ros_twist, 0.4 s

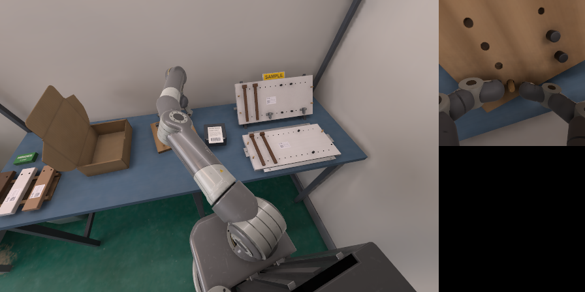R 826 56 28, 6 11 -99, 52 85 12, 17, tips 0 -21 158, 30 122 159, 0 19 160, -30 125 157. Base. Head -23 53. Camera 9 128 747, 56 -24 -79, -39 -92 0

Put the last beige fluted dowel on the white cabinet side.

twist: {linear: {x: 0.000, y: 0.000, z: -0.002}, angular: {x: 0.00, y: 0.00, z: 0.00}}
gripper: {position: 0.009}
thumb: {thumb_x: 0.000, thumb_y: 0.010, thumb_z: -0.001}
index: {index_x: 0.000, index_y: -0.003, index_z: 0.003}
middle: {middle_x: 0.000, middle_y: -0.011, middle_z: 0.000}
ring: {ring_x: 0.000, ring_y: 0.000, ring_z: 0.000}
cmd_vel: {linear: {x: 0.000, y: 0.000}, angular: {z: 0.000}}
head: {pan: 0.00, tilt: 0.00}
